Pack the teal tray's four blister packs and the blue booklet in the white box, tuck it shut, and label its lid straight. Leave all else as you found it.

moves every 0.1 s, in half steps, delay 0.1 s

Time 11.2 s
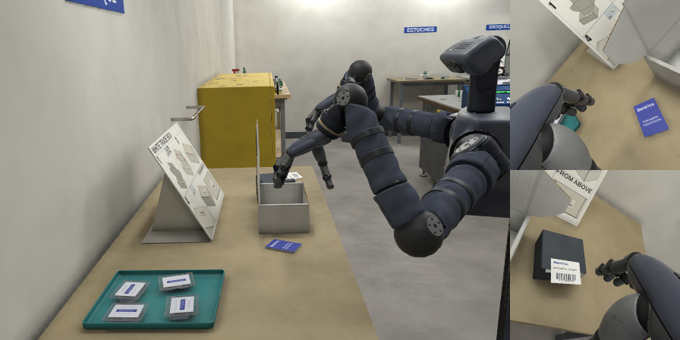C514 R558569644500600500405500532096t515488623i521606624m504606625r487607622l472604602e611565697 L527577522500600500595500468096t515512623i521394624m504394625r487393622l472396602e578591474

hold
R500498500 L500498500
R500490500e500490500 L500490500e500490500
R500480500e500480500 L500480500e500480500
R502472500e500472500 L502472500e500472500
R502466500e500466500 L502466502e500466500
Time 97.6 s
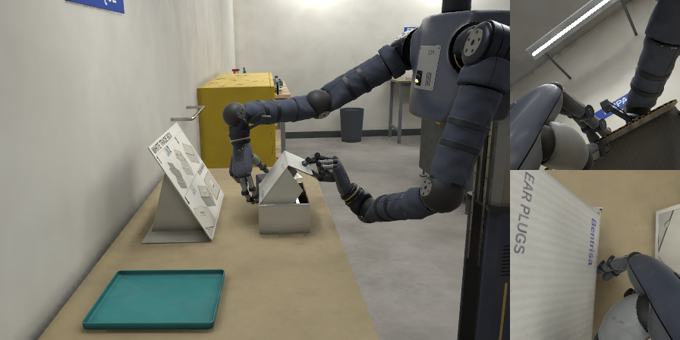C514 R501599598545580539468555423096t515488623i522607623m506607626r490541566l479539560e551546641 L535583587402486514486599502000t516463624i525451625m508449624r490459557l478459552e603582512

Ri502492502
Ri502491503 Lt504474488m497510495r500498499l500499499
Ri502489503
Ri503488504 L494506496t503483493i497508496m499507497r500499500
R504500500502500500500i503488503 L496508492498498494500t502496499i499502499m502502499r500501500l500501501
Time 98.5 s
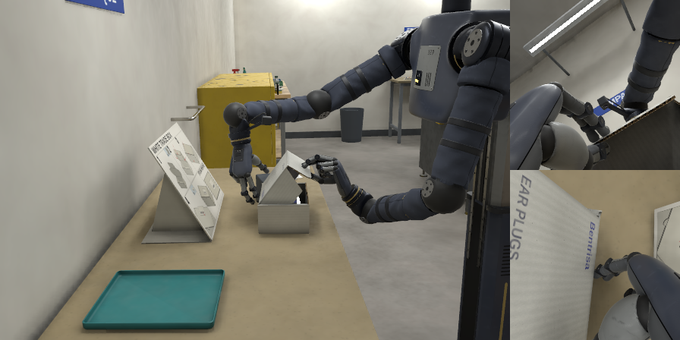C514 R502599598545580539465556425096t515488623i524598626m506607626r490541566l479539560e551546642 L535586586401492511492600501006t515466624i525446626m508445624r490458556l478459552e605583511

R506496496508504500500 L492516500499492480500t500513500i501485500m501486500r500501504l500500503
R504496494508506500500 L492514500499492478500t500522499i500474498m499477499l500500503
R504496492508508500500i501496501 L494514500499494476500t500517500i499477497m498476499r500500506l501502505
R506496492510510502500i501498500 L498510500499496474500t500507500i497480496m497482498
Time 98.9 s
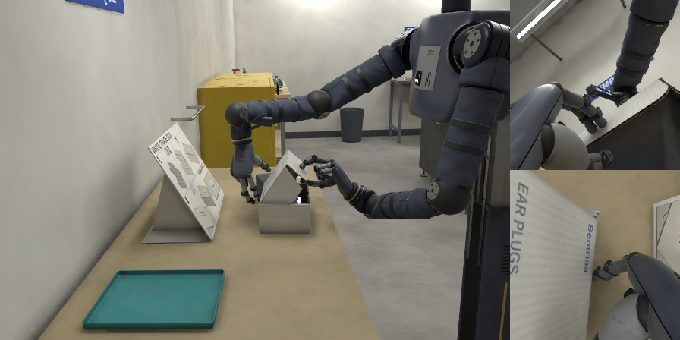C514 R502599597547578541461561431096t515487623i524594627m506607626r490541566l479539560e551546640 L533589587400507506507600500045t515484624i525424625m509424624r490460560l478459555e609584512

R506496492512510501500i501500500 L500510498499498472500i496489497m495490499r500500504
R506496492512512499500i501501499 L502508498499500470500t500498500i497495499m496496500l500500502
R506496492512514497500i501501499 L502508498498500466500i498501501m497502501r500500502
R506496490512518497500i500501500 L502510498498500464500i499504502m499506502
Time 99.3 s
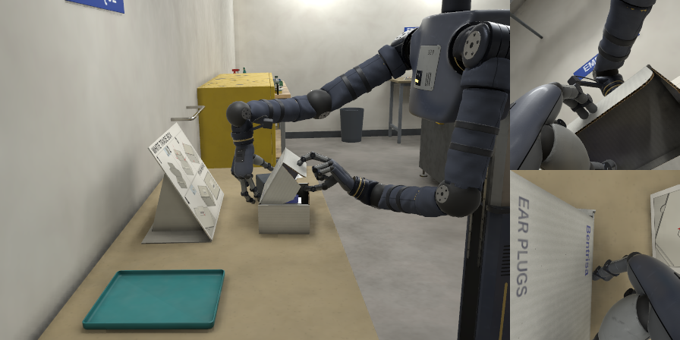C514 R504598596551574543455566440096t515487623i524596627m506607626r490541566l479539560e550545638 L534592586404528504528596499063t515486624i521409622m504408623r490460565l478461559e614585509

R505496488512524499500i500498501 L506514500498500466500i500506502m499510502
R505498488510530502500 L508520500498500468500i501508502m501511501
R508498490506534504500i501500500 L508526500499500472500i503507502m502511501
R510500490502536508500i501502499e503504524 L508528500499500478500i501506501m502508500
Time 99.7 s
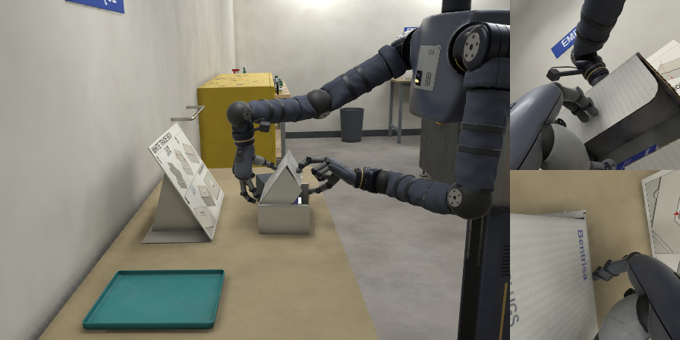C514 R505597593559571538444570456096t514487623i523596627m506607626r490541566l479539560e551546636 L536596586414551504551586498054t515486624i521415624m504417625r490460566l478461559e620586508

R510504492500536510500i501502499e506504534 L508528500499500486500i502505501m502502500
R510504498497524512500t502501501i501502500 L506526500500500492500i502504500
R510506500493510514500t503501501i500505499 L504524500
R508506502493506516500t504501501i500506499 L504522500i501501500
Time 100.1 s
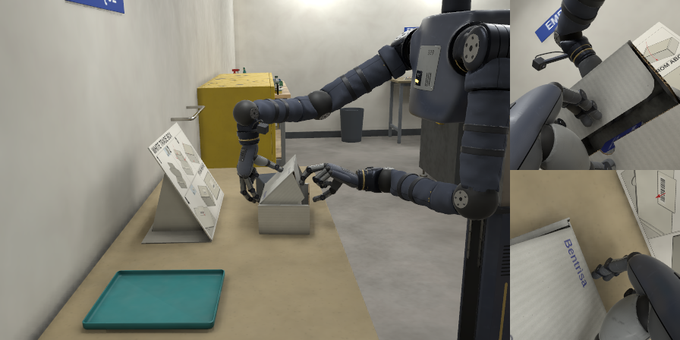C514 R507598591559576525430564468096t513487623i524600626m506607626r490541566l479539560e553548644 L538602586419559504559581497049t515485624i524423625m506421625r490460566l478461559e622586508

R508506502493504516500i499505499 L506516500
R508506502493504516500t505502501 L510510502i500498501
R510508502493502516500 L512504501i500497501
R510510504493502518500t505502501 L514502499i500496501
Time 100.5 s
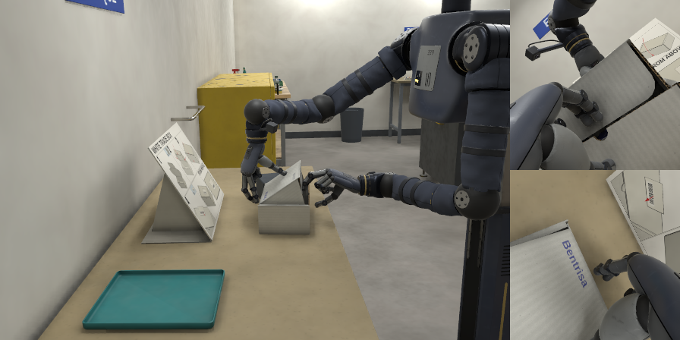C514 R508599591550584519422554467096t514487623i523605625m506607626r490541566l479539560e557552651 L540606586419559504559581497048t515485624i524425625m506421625r490460566l478461559e623586508

R512510503493502520500 L518498499i500495500
R512514503491502522500e534528532 L532490498i500494500
R510516504489502525500t503502501e540530534 L542478498
R510514506489500527500 L540462498i500498500
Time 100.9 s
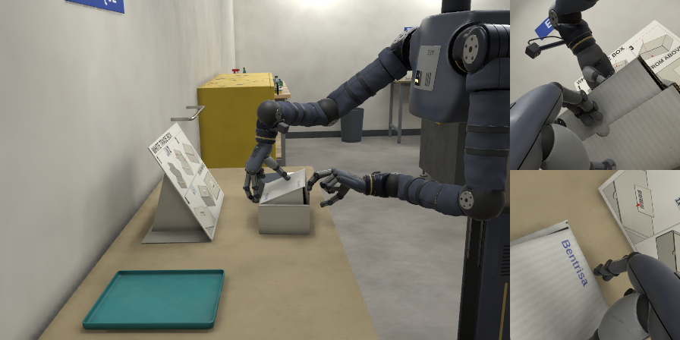C514 R510601592537592513415539465096t517487623i523604625m506607626r490541566l479539560e563557658 L546604586419559504559581497050t515485624i524420626m506421625r490460566l478461559e627586507

R508514508489498529500 L532456498i500501500
R506516508489496527500t500502501 L516474499e504500494
R504514506491494520500
R502510504497496512500t497501500 Li500501500
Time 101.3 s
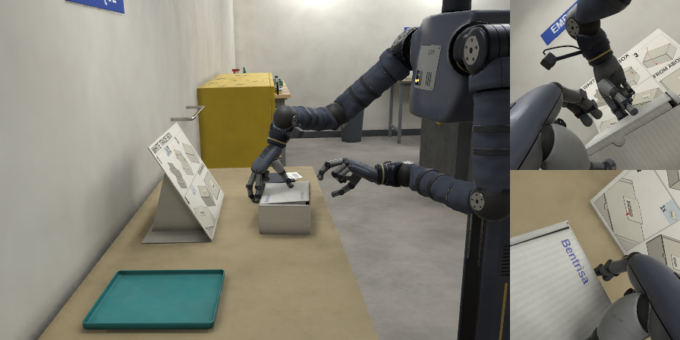C514 R511604592519598506410519461096t519489623i523604625m506607626r490541566l479539560e571561665 L551597585419559504559581497050t515485624i524420626m506421625r490460566l478461559e629586505

L498500500
Rt496501500
Rt495501500
hold
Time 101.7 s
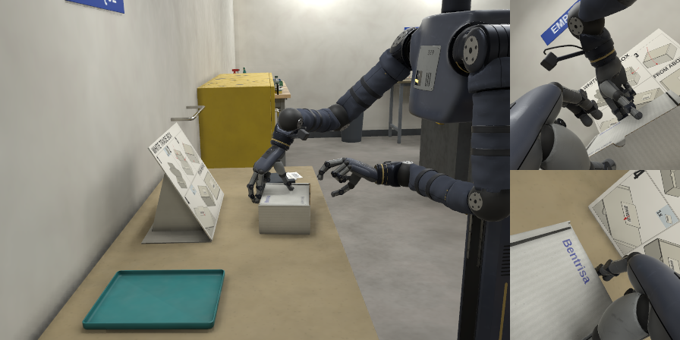C514 R511604592515599505410516460096t517488623i523604625m506607626r490541566l479539560e571561666 L551597585419559504559581497050t515485624i524421626m506421625r490460566l478461559e629586505

Rt496501500
Rt496501500 L500500504
Rt497501500
hold
hold
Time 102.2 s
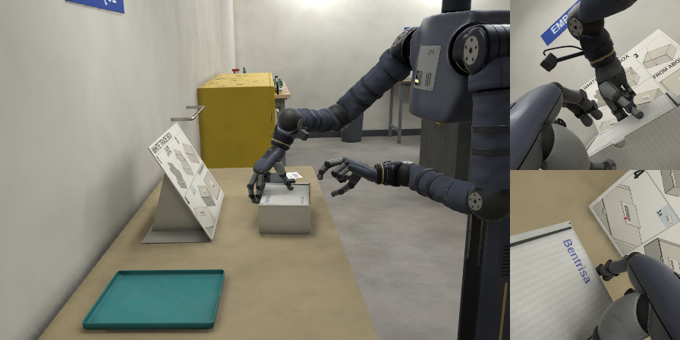C514 R511604592515599505410516461096t514488623i523604625m506607626r490541566l479539560e571561666 L551597586419559504559581497050t515485624i524421626m506421625r490460566l478461559e629586506

R496476504t500509502i500494501m500494500 L479496489492520492500t500494500i500506499m500505500
R494452506498500502500t500515502i500488501m500488500 L461490478483540485500t500488500i500512499m500512500
R507446522496502510500t501513501m500489500 L455484472481548483500t500488500i500512500m500512500
R528458543495504520500i501495498m500489499 L457482472481550483500t500493500i500507500m500507500e425452401
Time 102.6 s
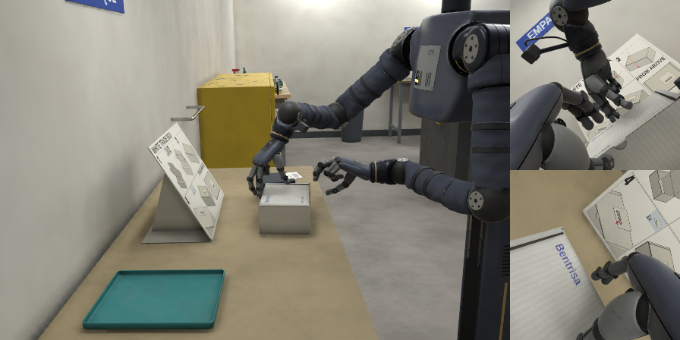C514 R511596595512599504409513461079t514500624i523592627m506596626r490541566l479539560e572559669 L544596582427567516563574475029t515475624i524431625m506431625r490460566l478461559e622582492

R549476566491506528500i501493499m501489500 L459482476481550483500t500494499i499502500m500502499e407436404
R562492583490508535500i500490500m501488500 L459482480481550481500t500499500i500503500m500503500e398422413
R566500587488508537500t500502498i500488500m500488500 L459482480481548481500t500496499m500502499e392404421
R564500583488506537500t500509500i500489500m500488500 L457484476481548481500t501486496i499508498m500507498r500500498l501500498
